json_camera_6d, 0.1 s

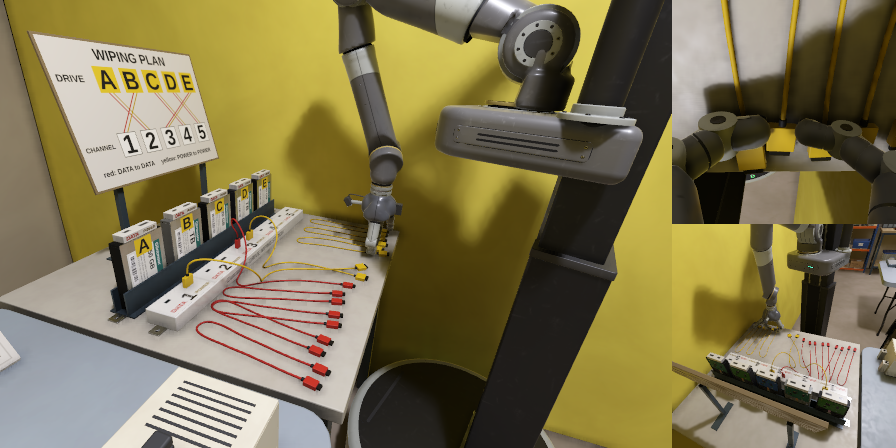R 115 70 1004, -6 89 44, 29 -41 87, 18, tips 0 -23 158, 30 125 157, 0 19 161, -30 125 157. Base. Camera 454, 8 -92 -39
{"arm": {"position": [0.115, 0.070, 1.004], "rotation": [-0.955, -0.180, 0.235, 0.290, -0.409, 0.865], "gripper": 0.018, "thumb": [0.000, -0.023, 0.158], "index": [0.030, 0.125, 0.157], "middle": [0.000, 0.019, 0.161], "ring": [-0.030, 0.125, 0.157]}, "base": [0.000, 0.000, 0.000]}

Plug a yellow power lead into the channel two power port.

{"arm": {"position": [0.114, 0.070, 1.004], "rotation": [-0.955, -0.180, 0.235, 0.290, -0.410, 0.865], "gripper": 0.002, "thumb": [0.000, -0.020, 0.156], "index": [0.030, 0.122, 0.160], "middle": [0.000, 0.013, 0.158], "ring": [-0.030, 0.122, 0.160]}, "base": [0.000, 0.000, 0.000]}
